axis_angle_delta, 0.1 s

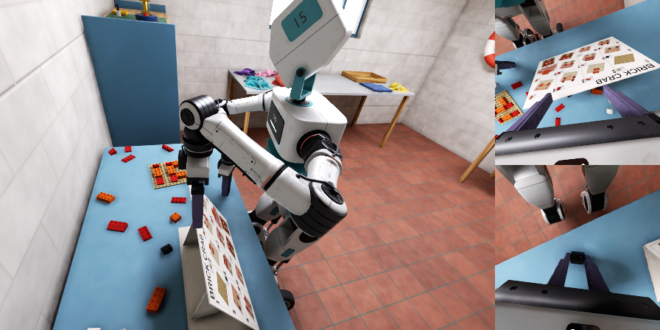R 303 -28 781, 0 0 -100, 39 92 0, 36. L 420 339 1070, 0 0 -100, 0 100 0, 128. Base. Camera 407 799 1533, -18 -80 -58, -98 14 12

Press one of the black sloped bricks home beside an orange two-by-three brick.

right position: -0.1 0.0 0.0; rotation: 0.90 -0.12 -0.41 0.1; gripper: 2.1
base: 0.0 0.0 0.0
